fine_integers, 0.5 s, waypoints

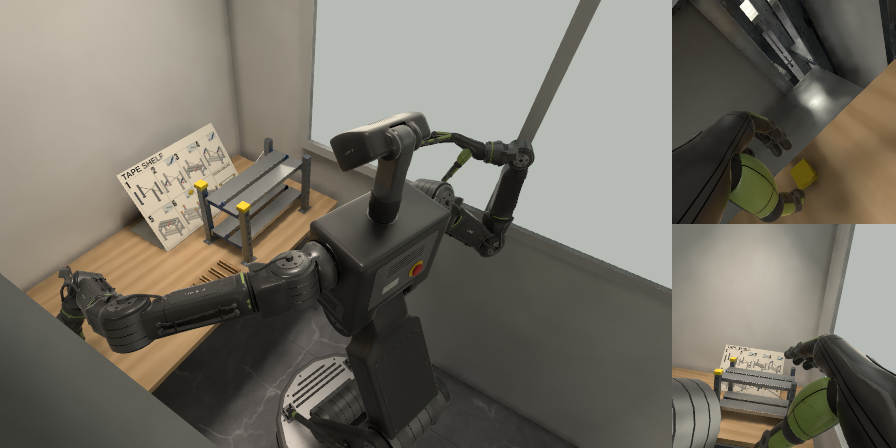R 119 -317 1246, 40 65 -65, 81 7 58, 96, tips 15 -12 123, 21 106 124, 4 106 125, -13 107 122, -28 104 102. L 436 652 850, 0 1 -100, 9 -100 -1, 47, tips 15 -16 124, 24 -78 125, 7 -78 125, -10 -40 66, -22 -39 60. Base. Camera -366 529 1863, 51 -52 -69, -65 -75 8
11913,-31740,124638,-16599,-22439,-12918,9600,1493,-1214,12303,2107,10567,12423,395,10633,12531,-1254,10670,12162,-2815,10437,10222,43585,65153,85038,-31329,-1462,51,4679,1503,-1601,12405,2371,-7766,12527,650,-7793,12548,-1019,-3999,6642,-2177,-3893,5974,0,0,0

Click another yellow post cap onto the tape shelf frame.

11912,-31759,124635,-16593,-22426,-12850,9600,1492,-1201,12307,2113,10562,12425,393,10631,12533,-1256,10666,12164,-2816,10434,10224,42938,66240,81838,-31152,-3735,154,4626,1515,-1578,12405,2369,-7739,12527,647,-7798,12544,-1024,-3994,6633,-2121,-3991,5896,-30,-26,8
